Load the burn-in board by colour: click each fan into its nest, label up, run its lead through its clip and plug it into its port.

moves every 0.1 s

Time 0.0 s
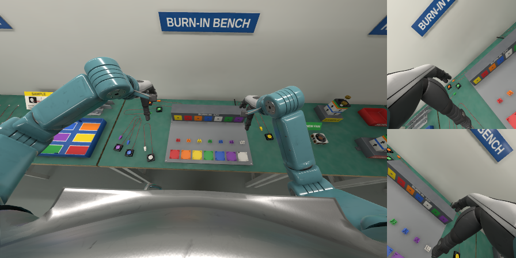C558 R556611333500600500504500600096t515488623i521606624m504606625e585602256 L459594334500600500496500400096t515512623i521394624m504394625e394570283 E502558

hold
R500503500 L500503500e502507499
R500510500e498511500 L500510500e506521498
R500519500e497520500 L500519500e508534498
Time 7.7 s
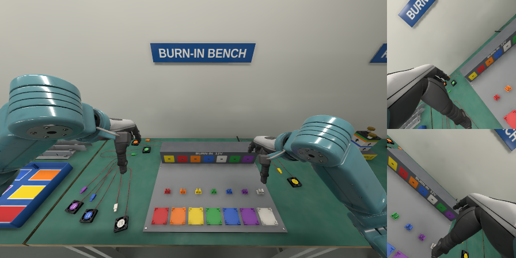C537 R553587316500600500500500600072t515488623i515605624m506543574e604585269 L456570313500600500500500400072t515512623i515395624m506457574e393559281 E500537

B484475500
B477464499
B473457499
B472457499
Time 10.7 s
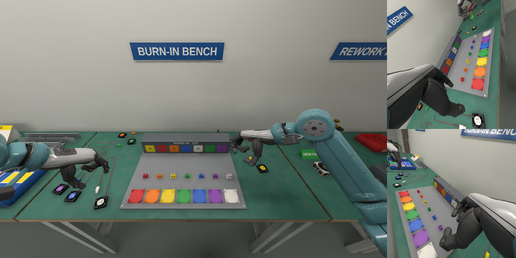C537 R538587322461589475446500584018t516522606i518566607m506543573e607586266 L422592306502600501433502426033t515487625i515422626m506457574e365540229 E500537

R488501507493487509500t501504500 L479523496501518500500
R488501507493487509500t500501500i500499500 L485527497501518500500
R488502507492486508500t500503499i500497499m500500498 L491531498500518500500
R489502507492486508500t500502500i500501500m500501500 L494533498500518500500
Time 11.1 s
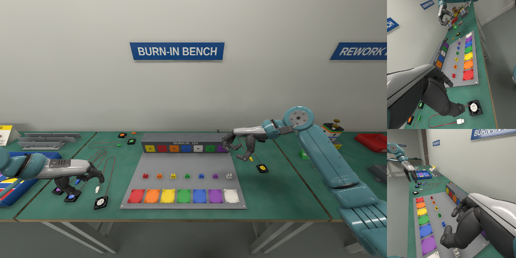C537 R533588324456579458430500572015t517525606i517566607m506543574e599586273 L415603305503600501417503445034t515487625i515420626m506457574e365541229 E500537

R489501507492487507500i500501500m500500501 L495533499500517500500
R489501506492488506500m500500501 L495530499501516500500
R491501504494491505500 L496523499501512500500
R494501502496494503500 L498515499500508500500
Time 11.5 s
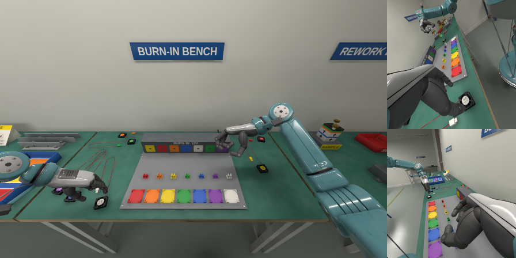C537 R529588326458570442419500558014t517527606i517567607m506543574e591584280 L413616304504600501406504465034t515487625i515420626m506457574e365549233 E500537

R498500501 L499507499
hold
hold
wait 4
L499500501
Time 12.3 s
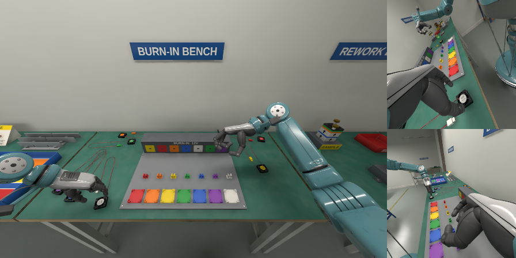C537 R528588327459568440418500557014t517527606i517567607m506543574e590583281 L412618304504600501405504468034t515487625i515420626m506457574e366551234 E500537

hold
hold
hold
R500500500499499501500 L501504500500501500500
R500500501498497502500 L501509500500502500500
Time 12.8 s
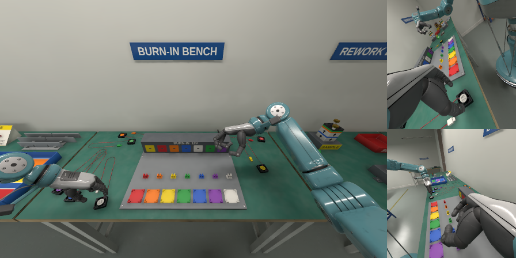C537 R528588327459568439417500556014t517527606i517567607m506543574e590583281 L412618304504600501405504468034t515487625i515420626m506457574e366551235 E500537

R499500501496495502500 L501515500500502500500
R499501501495493503500 L501519501500502500500
R500501501494492503500 L500518501500502500500
R500501501494492503500 L500516500
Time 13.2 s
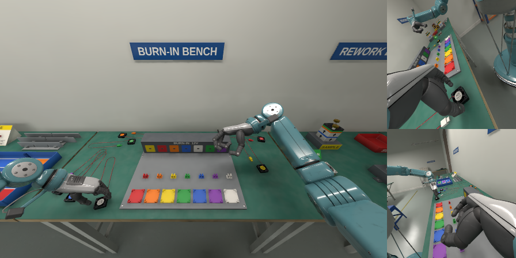C537 R528588327462562431412500548014t517527606i517567607m506543574e586581284 L413625305504600501404504471034t515487625i515420626m506457574e367556237 E500537

R499501501496494502500 L500511499
R499500500497496501500 L500507500
R500500500
L500503500
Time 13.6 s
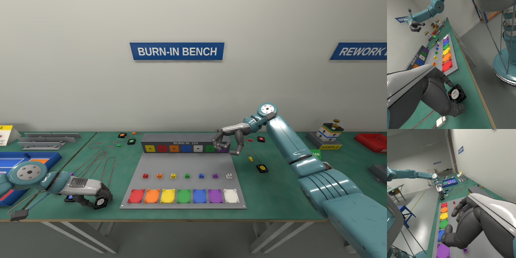C537 R528588327466557426409500542014t517527606i517567607m506543574e582579287 L413628305503600501404503471034t516487625i515420626m506457574e367557237 E500537

R500500500500500500500 Lt499500500
R500500500 Lt499497500i500503500
Lt499495500i500505500
Li500505500
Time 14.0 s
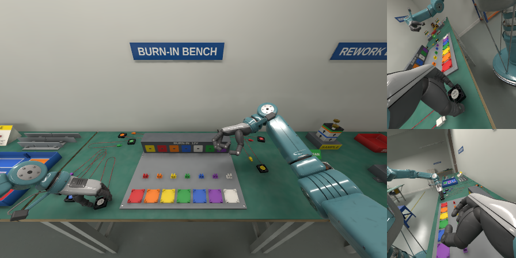C537 R528588327466557426409500542014t517527606i517567607m506543574e582579287 L412628305503600500404503471031t516486625i515423626m506457574e367557237 E500537

Li500506500
Lt500495500i500506500
Li500506500
Li500506500
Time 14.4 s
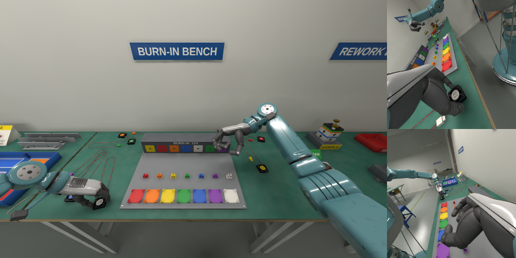C537 R528588327466557426409500542014t517527606i517567607m506543574e582579287 L412628305503600500404503471028t516486625i515429626m506457574e367557237 E500537

Lt500494500i500506500
Li500506500
hold
Lt500495499i500505498
Lt500490499i501508498m500500498
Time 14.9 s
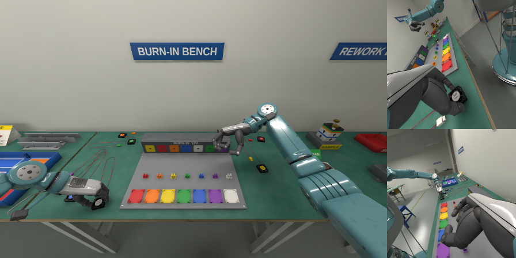C537 R528588327466557426409500542014t517527606i517567607m506543574e582579287 L412628305503600500404503471025t516486625i515434626m506457574e367557237 E500537

Lt500487498i501511497m501500497
L501501500i501509497m501500497
L501499500t500486498i501509497m500500497
L501493501m500500497
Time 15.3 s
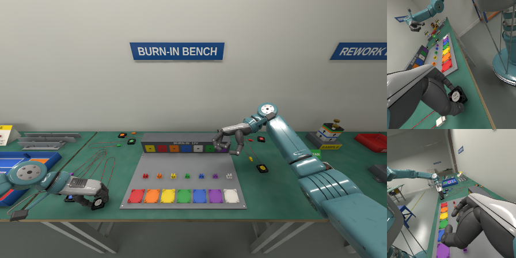C537 R528588327466557426409500542014t517527606i517567607m506543574e583579287 L413628304503600500404503471024t515485624i515435625m507457570e367557237 E500537

L500485501t501486498m500500497
L500474500501502500500
L500465499501503500500t501487499i502511498m500500497
L500456500502505500500
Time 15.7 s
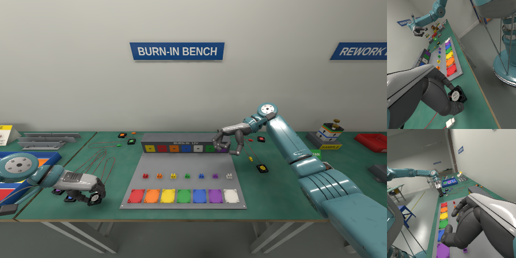C537 R528588327466557426409500542014t517527606i517567607m506543574e583579287 L413618304503600501404504474024t515484624i515434625m507457567e366552235 E500537

L500450500502507500500m500500497
L500446500503509500500
L500444500503510500500
L500443500503511500500m500499498
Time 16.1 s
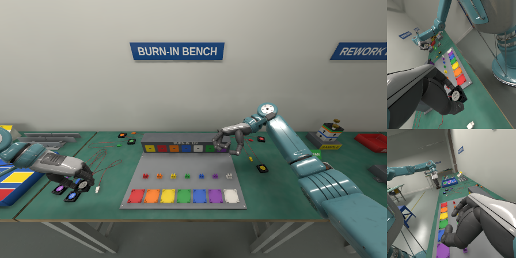C537 R528588327466557426409500542014t517527606i517567607m506543574e583579287 L413595305503600506401504486023t515483625i516433626m507457564e365547235 E500537

L500443500503511500500
L502443500504510500500e503502516
L505445500504510499500e505504523
R500500500 L512448501503511499500e508507531
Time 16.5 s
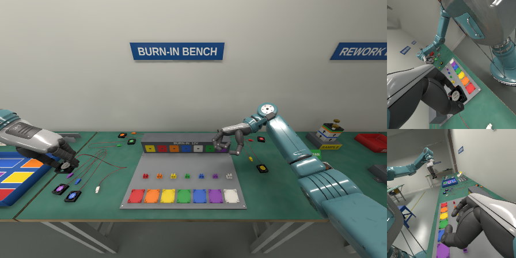C537 R528588327466557426409500542014t517527606i517567607m506543574e582579287 L414570305505599511400505502024t515483625i516433626m507456563e367548241 E500537

L519451502503511499500
L527453502503510499500
L533456502503510499500
L536458502503511499500
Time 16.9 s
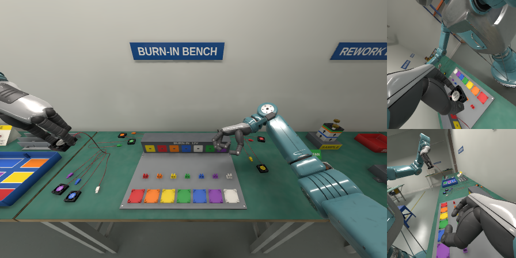C537 R528588327466557426409500542014t517527606i517567607m506543574e583579287 L424550305508599515402505518024t515483625i516433626m507456563e373549259 E500537

L537458503503510499500e525483542
R499502500 L537458503503510499500e524473534
R498503500 L537458503504510498500e525469530
R496506500 L537458502504510498500e524466523
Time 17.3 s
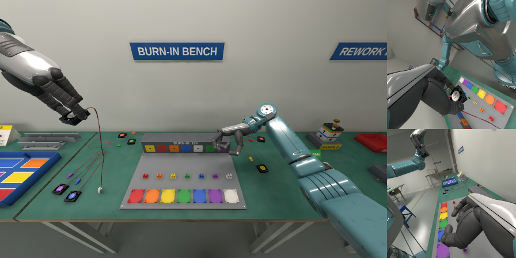C537 R528588327466557426409500542014t517527606i517567607m506543574e582579287 L440532307512598518406506533024t515483625i516433626m507456563e384539275 E500537

R495510500 L537459503503510498500e528466522
R493512500 L539461503503511498500
R492515500 L542467503503511498500
R491515500 L546474504503510497500
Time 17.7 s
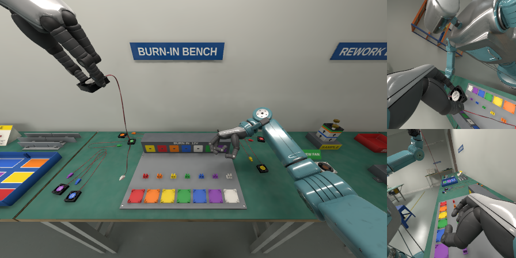C537 R525593327466557426409500542014t517527606i517567607m506543574e580581286 L457515308517597519412506548024t515483625i516433626m507456563e399526285 E500537

R491514500 L549479504504510497500
R492513500 L552484504504510497500
R493512500 L553488504503510497500e541484512
R495509500 L548491504502509497500e537485508
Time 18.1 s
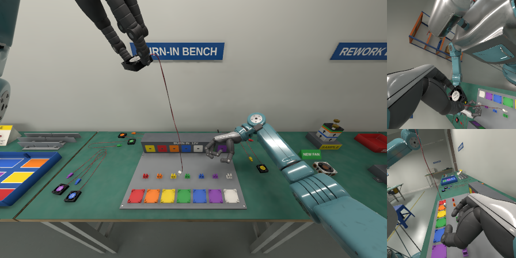C537 R522599327466557426409500542014t517527606i517567607m506543574e578583286 L479508310524595521421507560024t515483625i516433626m507456563e416518291 E500537

R497505500 L540492503502507498500
L528494502502505498500
L518496501
L508498501501501499500
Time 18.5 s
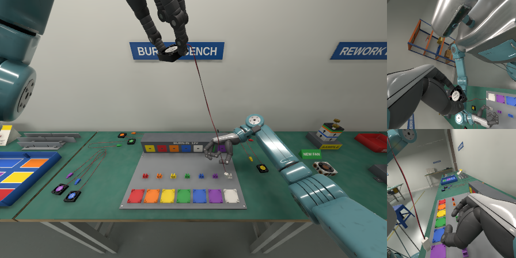C537 R521600327466557426409500542014t517527606i517567607m506543574e577583286 L493505310528594520426507567024t515483625i516433626m507456563e427514293 E500537

hold
R500500500 L500500500
hold
hold
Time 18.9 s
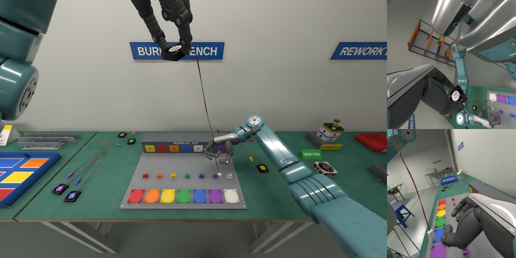C537 R521600327466557426409500542014t517527606i517567607m506543574e578583286 L493505310528594521426507567024t515483625i516433626m507456563e428514293 E500537

hold
hold
hold
hold
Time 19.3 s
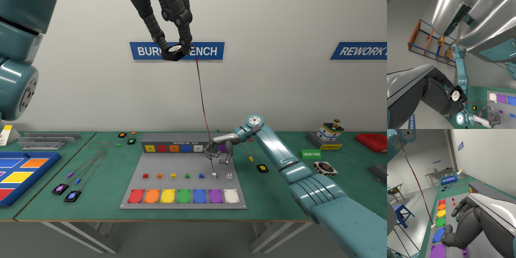C537 R521600327466557426409500542014t517527606i517567607m506543574e578583286 L493505310528594521426507567024t515483625i516433626m507456563e428514293 E500537

hold
hold
hold
Lt502488498m500499500
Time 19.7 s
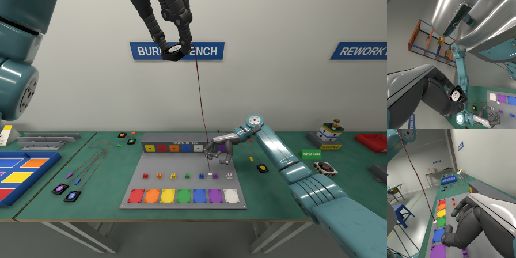C537 R521600327466557426409500542014t517527606i517567607m506543574e578583286 L493505310528594521426507567024t515483625i516433626m507456563e428514293 E500537

hold
hold
hold
hold
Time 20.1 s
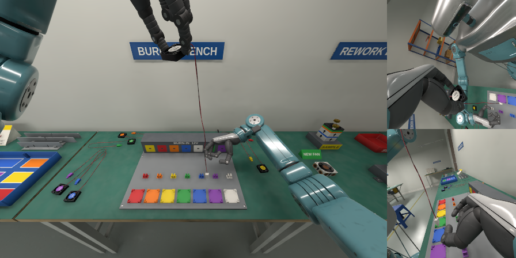C537 R521600327466557426409500542014t517527606i517567607m506543574e578583286 L493505310528594521426507567024t517483625i516433626m507455563e428514293 E500537

hold
hold
hold
hold
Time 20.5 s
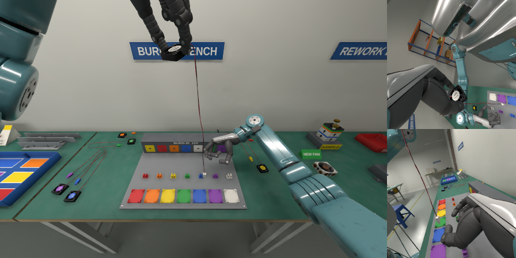C537 R521600327466557426409500542014t517527606i517567607m506543574e578583286 L493505310528594521426507567024t517483625i516433626m507455563e428514293 E500537

hold
hold
hold
hold
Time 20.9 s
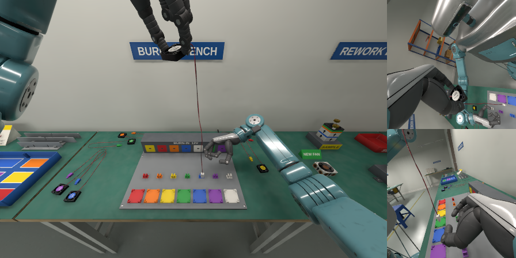C537 R521600327466557426409500542014t517527606i517567607m506543574e578583286 L493505310528594521426507567024t517483625i516433626m507455563e428514293 E500537

hold
hold
Lt500489498
hold
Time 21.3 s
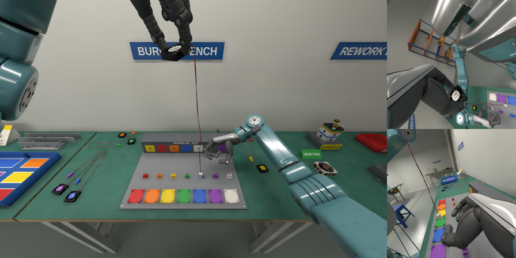C537 R521600327466557426409500542014t517527606i517567607m506543574e578583286 L493505310528594521426507567024t517483625i516433626m507455563e428514293 E500537

hold
hold
hold
hold
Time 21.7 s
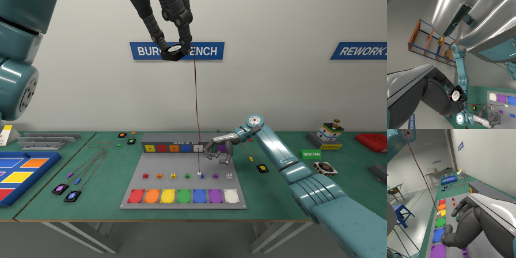C537 R521600327466557426409500542014t517527606i517567607m506543574e578583286 L493505310528594521426507567024t516484624i516434626m507455563e428514293 E500537

hold
hold
hold
hold
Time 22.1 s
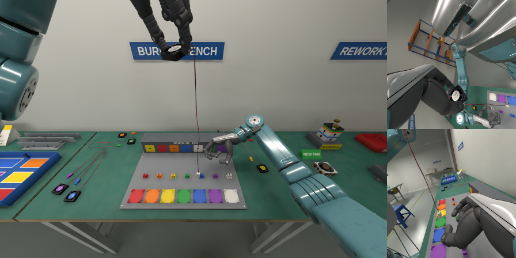C537 R521600327466557426409500542014t517527606i517567607m506543574e578583286 L493505310528594521426507567024t516484624i516434626m507455563e428514293 E500537

hold
hold
hold
hold
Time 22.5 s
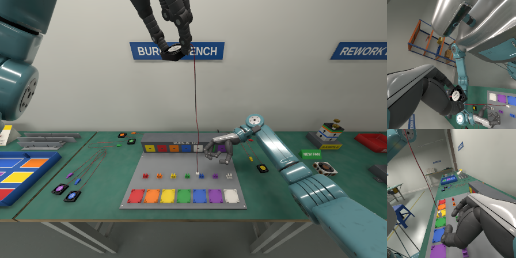C537 R521600327466557426409500542014t517527606i517567607m506543574e578583286 L493505310528594521426507567024t516484624i516434626m507455563e428514293 E500537

hold
hold
hold
hold
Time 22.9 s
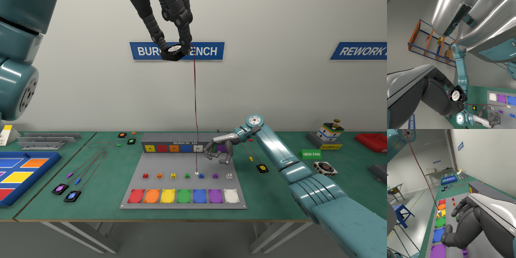C537 R521600327466557426409500542014t517527606i517567607m506543574e578583286 L493505310528594521426507567024t516484624i516434626m507455563e428514293 E500537

hold
hold
hold
hold
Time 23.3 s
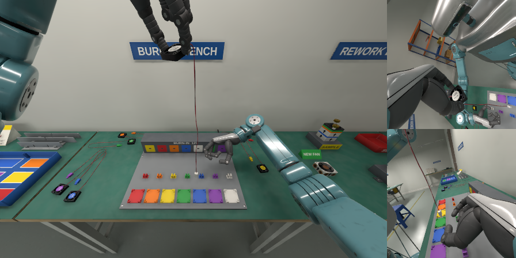C537 R521600327466557426409500542014t517527606i517567607m506543574e578583286 L493505310528594521426507567024t516484624i516434626m507455563e428514293 E500537

hold
Lt499488498i501513496
R499500500
R495502499500498500500
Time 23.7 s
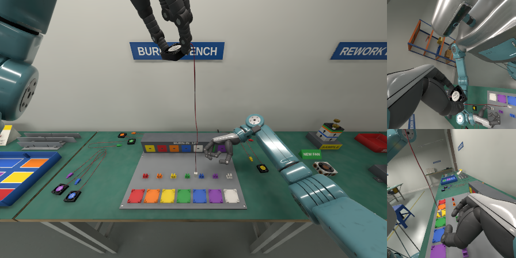C537 R521600327466557426409500542014t517527606i517567607m506543574e577583286 L493505310528594521426507567025t515484624i515434626m507455563e428514293 E500537

R490504497500496500500
R481507496500492500500e486492507
R473509494500489501500e480486511
R469510494500488501500e473483512
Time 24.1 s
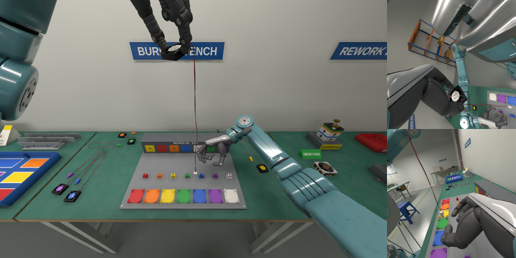C537 R513603325474557422405500532014t517527606i517567607m506543574e571580289 L493505310528594521426507567025t515484624i515435625m507455563e428514293 E500537

R469510493500488500500
R476508495500491500500
R484506497501494500500
R493503498501497500500
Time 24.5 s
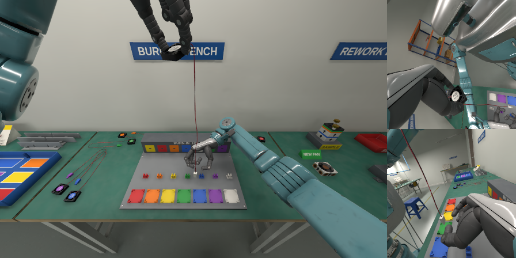C537 R504606322484557419402499519014t517527606i517567607m506543574e559574293 L493505310528594521426507567025t515484624i515435625m507455563e428514293 E500537

hold
hold
hold
R498500497500500501500
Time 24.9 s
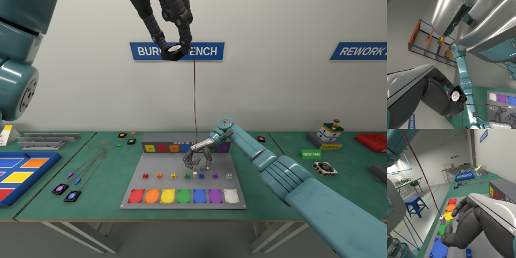C537 R503607322485557420402499518014t517527606i517567607m506543574e558574293 L493505310528594521426507567025t515484624i515435625m507455563e428514293 E500537

R496500493500500502500
R495500488500500502500
R496500486500500502500e515515492
R497499488e515510494
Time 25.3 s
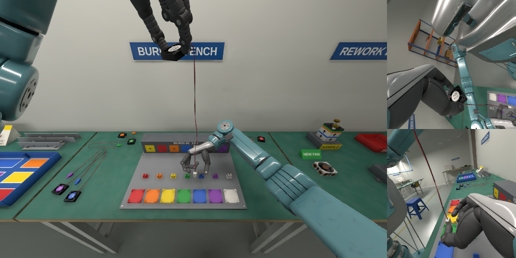C537 R501607317484557420402497518014t517527606i517567607m506543574e562580290 L493505310528594521426507567025t515484624i515435625m507455563e428514293 E500537

R499499491e511505496
hold
hold
hold
R500500500t501503500i500498500
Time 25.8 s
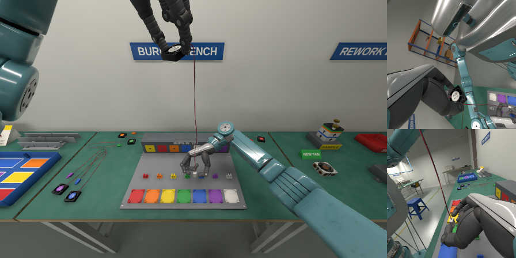C537 R501607315483557419402496518014t517527606i517567607m506543574e565581289 L493505311528594521426507567025t515484624i515435625m507455563e428514293 E500537

Rt501505500i501495500
Ri500495500
Ri500495500
Ri500495500
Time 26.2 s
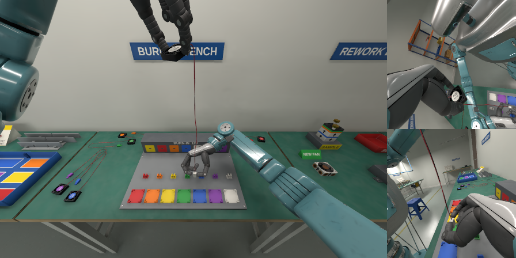C537 R501606315483557419402496518006t518532606i518562608m506543574e565581289 L493505311528594521426507567025t515484624i515435625m507455563e428514293 E500537

Rt500501500i501495500
Rt500502500i501495500
Rt500503500i501495500
Rt500501500i500499500
